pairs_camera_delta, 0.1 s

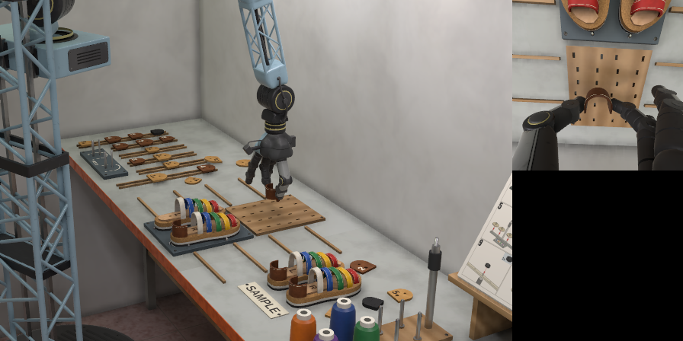R 53 52 2394, -1 93 37, -48 -33 82, 36, tips 0 -30 175, 30 100 174, 0 29 177, -30 98 175. Base. Camera 1020, 1 -93 -36

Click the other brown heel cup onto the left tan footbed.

position x=-55 y=-3 z=-15 rotation rx=-0.1 ry=-0.2 rz=+0.4 grip=-15 thumb thumb_x=+0 thumb_y=+34 thumb_z=-14 index index_x=+0 index_y=-3 index_z=+1 middle middle_x=+0 middle_y=-49 middle_z=-25 ring ring_x=+0 ring_y=-3 ring_z=+2 | base forward=+0 left=+0 turn_left=+0.0
